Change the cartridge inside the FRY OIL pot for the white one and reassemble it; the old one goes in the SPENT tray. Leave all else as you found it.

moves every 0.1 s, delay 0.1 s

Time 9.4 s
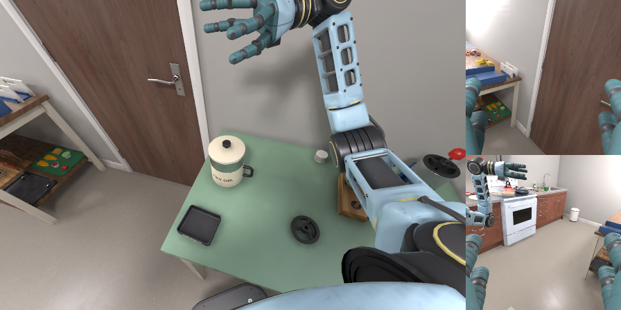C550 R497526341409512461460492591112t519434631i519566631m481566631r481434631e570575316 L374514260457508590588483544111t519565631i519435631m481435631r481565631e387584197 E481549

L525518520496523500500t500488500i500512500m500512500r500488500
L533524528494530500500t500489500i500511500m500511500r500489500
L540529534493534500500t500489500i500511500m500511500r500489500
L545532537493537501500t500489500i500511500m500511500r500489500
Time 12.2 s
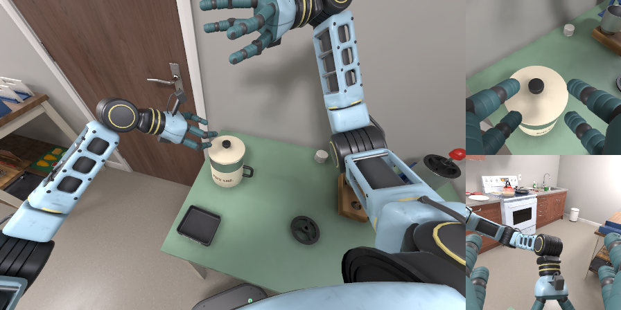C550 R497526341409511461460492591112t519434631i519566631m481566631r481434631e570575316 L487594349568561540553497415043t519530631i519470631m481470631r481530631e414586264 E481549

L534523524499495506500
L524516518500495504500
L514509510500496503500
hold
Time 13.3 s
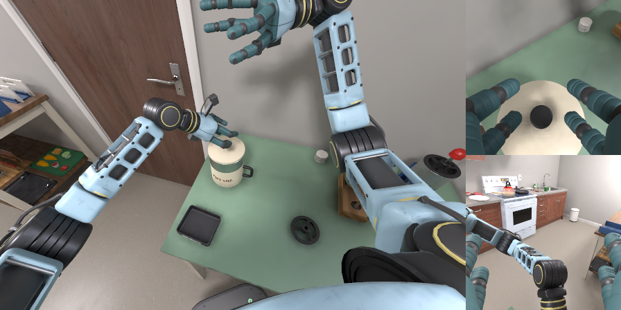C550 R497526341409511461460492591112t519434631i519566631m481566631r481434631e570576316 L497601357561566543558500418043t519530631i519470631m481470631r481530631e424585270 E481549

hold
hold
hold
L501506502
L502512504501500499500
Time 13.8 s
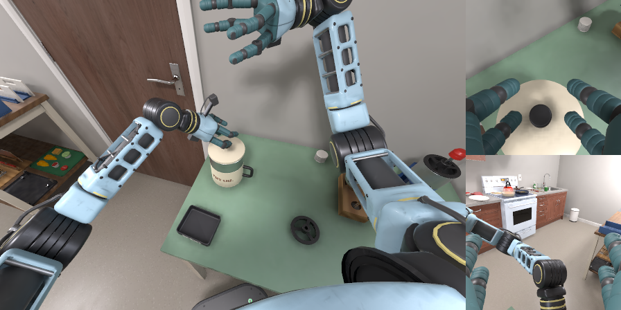C550 R497526341409511461460492591112t519434631i519566631m481566631r481434631e570576316 L497601357561566543558500418043t519530631i519470631m481470631r481530631e424585270 E481549

L503518505
L503519503
L502518501
L500515499
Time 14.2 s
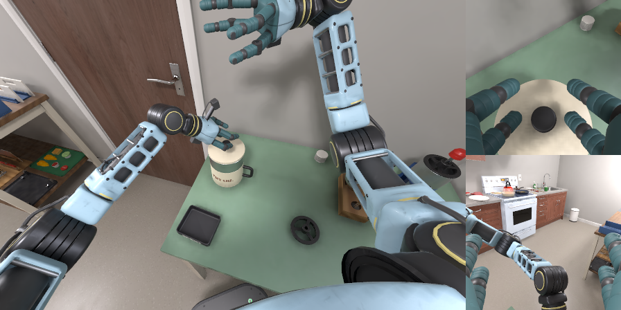C550 R497526341409511461460492591112t519434631i519566631m481566631r481434631e570576316 L498606359562565544558500418043t519530631i519470631m481470631r481530631e426586270 E481549

hold
L499504498
hold
hold
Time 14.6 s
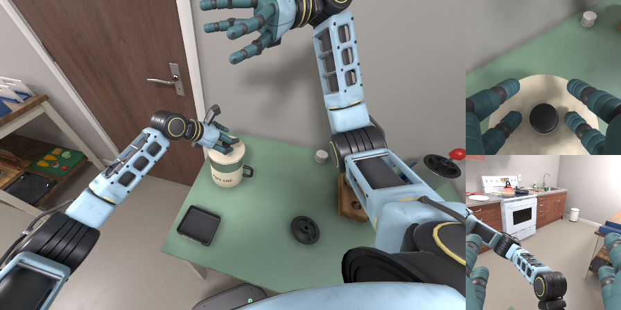C550 R497526341409511461460492591112t519434631i519566631m481566631r481434631e570576316 L498610359562565544558500418043t519530631i519470631m481470631r481530631e426588269 E481549

hold
Lm500507500r500493500
Lm500510501r500490501
Lm500510501r500490501
Lm500511500r500489500
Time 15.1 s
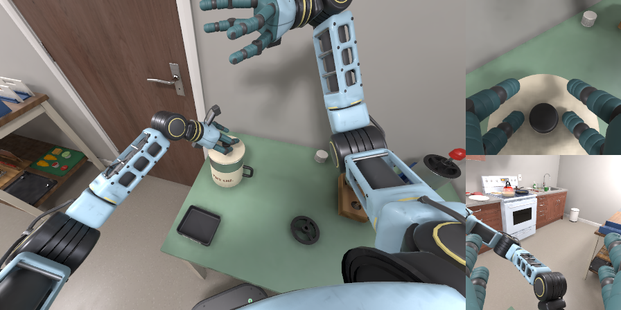C550 R497526341409511461460492591112t519434631i519566631m481566631r481434631e570576316 L498610359562565544558500418043t519530631i519470631m481476631r481524631e426588269 E481549

Lm500509499r500490499
Lm500513498r500487498
hold
Lm500513497
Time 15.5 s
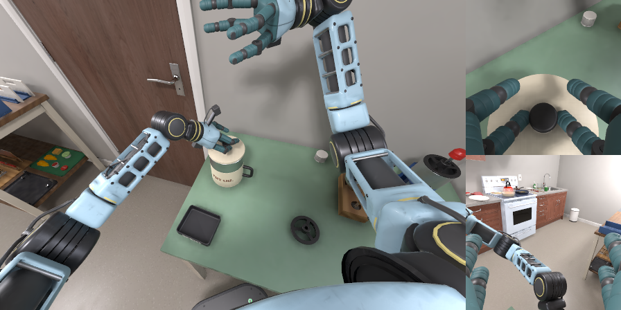C550 R497526341409511461460492591112t519434631i519566631m481566631r481434631e570576316 L498610359562565544558500418043t519530631i519470631m481480633r481521633e426588269 E481549

hold
Lr500487497
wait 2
Rt500512500i500488500m500488500r500512500 L500490499
R499501499 L500480498
R499508499501504498500t500511500i500489500m500489500r500511500 L505470493
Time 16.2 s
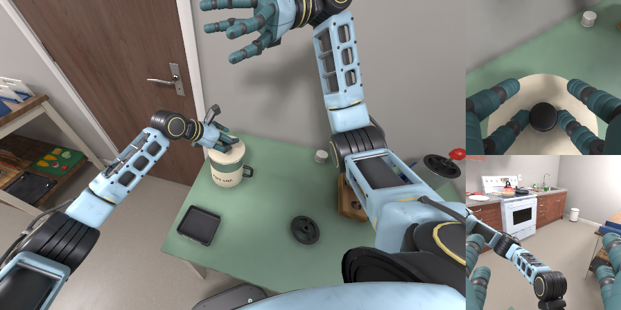C550 R497526341409511461460492591099t519443632i519558632m481558632r481442632e570576316 L498608359562565544558500418043t519530631i519470631m481480633r481520634e426587269 E481549

R499518500501508496500t500510499i500490499m500490499r500510499 L511469484
R500532501502515492500t500511500i500490500m500490500r500510500 L522476469
R500544504502520489500t500511500i500489500m500489500r500511500 L532486455
R500555506502525486500t500512500i500489500m500489500r500511500 L539499446500499500500e499514491
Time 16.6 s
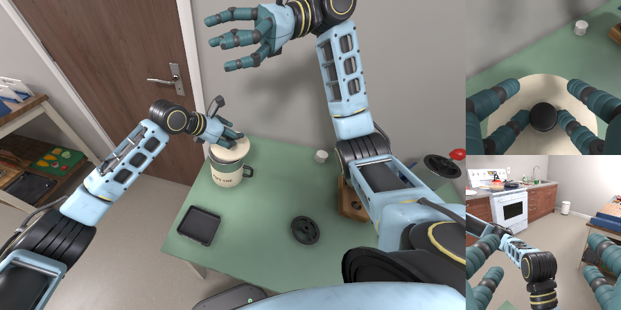C550 R497535342405519474473493596075t519455631i519547631m481547631r481453631e577581312 L504600351562565544558500419043t519530631i519470631m481480633r481520634e425587269 E481549

R499561507501527485500t500511500i500489500m500489500r500511500 L542510443e502517490
R499565508499528484500t500505500i500490500m500490500r500510500 L541523444
R498566509498528484500t500504500i500496500m500496500r500504500 L539532447
R498567510497529484500t500501500i500500499m500500499r500500499 L535542453
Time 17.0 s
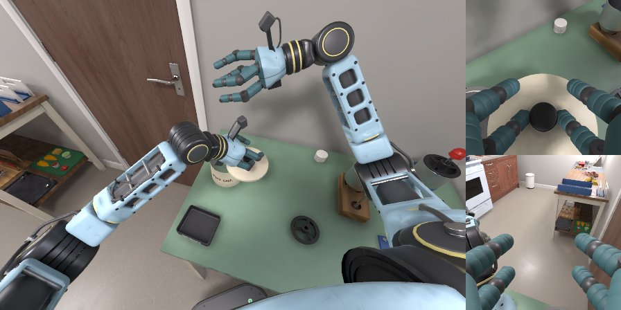C550 R496557347407535505504496600055t519464631i519536631m481536631r481464631e589587303 L518605333561565545559501419043t519530631i519470631m481480633r481520634e426594265 E481549

R498567510496529485500t500507499i500492499m500492499r500508499 L531550458
R499566510495528485500t500501500i500499500m500499500r500501500 L525557466499500500500
R499565511494528486500t500507499i500489499m500489499r500511499 L519560472e509523478
R499565512492528486500t500498500i500501500m500501500r500499500 L513558481e506518481
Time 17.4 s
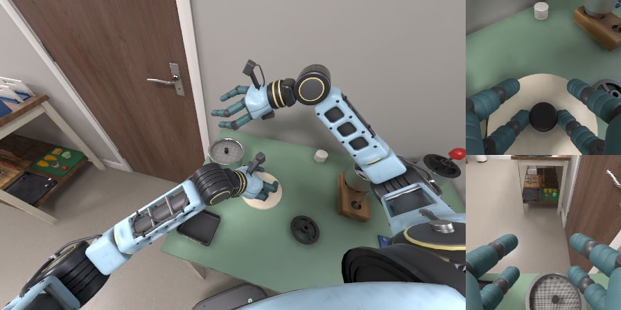C550 R496580351420552531535498594048t519468631i519532631m481532631r481468631e595589297 L528624321561565545559500419043t519530631i519470631m481480633r481520634e430603258 E481549

R499565512491528487500 L508554487e505514483
R499560511491526488500 L504546492e505511487
R499554510492523490500 L501539495e504509490
R499542508493518492500 L500529497e503506493
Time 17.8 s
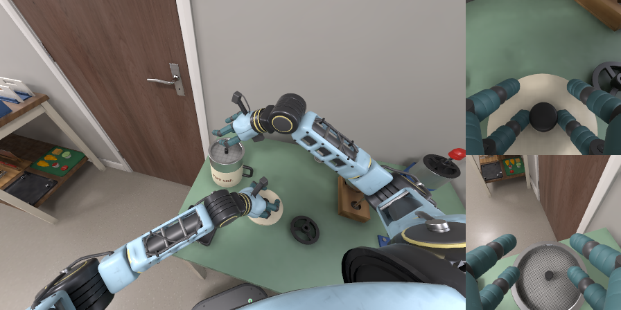C550 R497601356440565547561500579050t519467631i519533631m481533631r481467631e591594295 L530641318561565545559500419043t519530631i519470631m481480633r481520634e432608253 E481549

R500530506495514494500 L499521498e502504495
R500517503 L499511498e501502498
L499505498
hold
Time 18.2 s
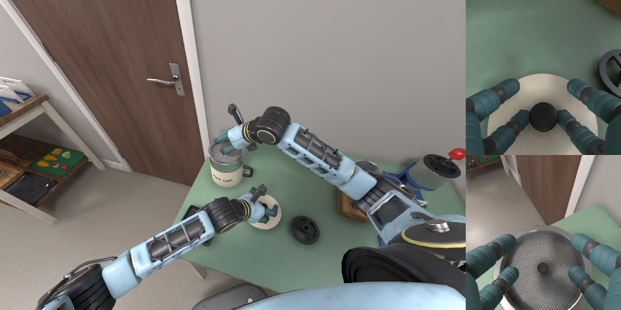C550 R497610358450570550571500571050t519467631i519533631m481533631r481467631e588597295 L530646318561565545559500419043t519530631i519470631m481480633r481520634e432609251 E481549

hold
hold
R499499499
hold
R498498498
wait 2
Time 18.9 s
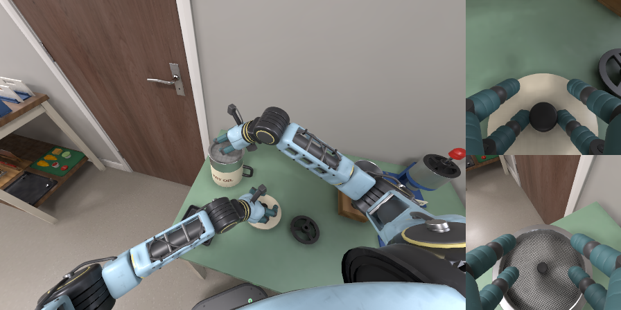C550 R497609358450570550571500571050t519467631i519533631m481533631r481467631e587597296 L530646318561565544559500419043t519530631i519470631m481480633r481520634e432609251 E481549

hold
R497505501t500506500i500494500m500494500r500506500 Lm500510497r500490497
R494512504499500500500t500512500i500488500m500488500r500512500 Lm500503499r500497499
R493518504 Lt500501500i500499500m500499500r500501500
R494519503t500508498i500487497m500487497r500513497 L500499499t500504500i500496500m500497500r500503500
